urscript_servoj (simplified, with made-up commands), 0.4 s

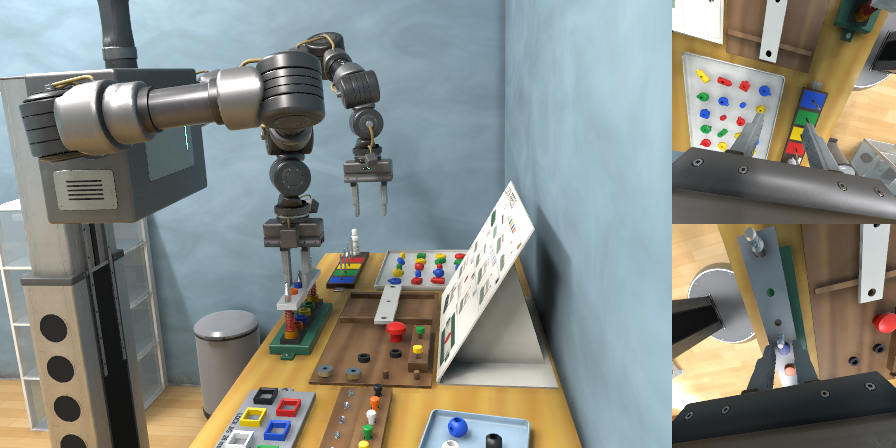R joints 97 1 -110 116 -69 -3 -67, 382 -30 111, 0 0 -100, 100 0 0, 25. L joints 112 37 -121 112 -67 9 -108, 493 278 181, 1 0 -100, -100 0 -1, 54. Torso joints 729. Base. Camera 687 -1191 502, -18 96 -23, 98 17 -6
right: servoj([1.6858, 0.0190, -1.9217, 2.0306, -1.2059, -0.0475, -1.1620])
right: rq_move(198)
left: servoj([1.9474, 0.6411, -2.1181, 1.9579, -1.1671, 0.1563, -1.8784])
left: rq_move(131)
set_torso([0.729])
set_base([0.000, 0.000, 0.0000])

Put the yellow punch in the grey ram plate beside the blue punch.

right: servoj([1.7339, 0.0795, -1.8997, 2.0099, -1.2156, 0.0170, -1.2379])
left: servoj([1.9468, 0.6388, -2.1182, 1.9548, -1.1673, 0.1576, -1.8792])
set_base([0.000, 0.000, -0.0004])
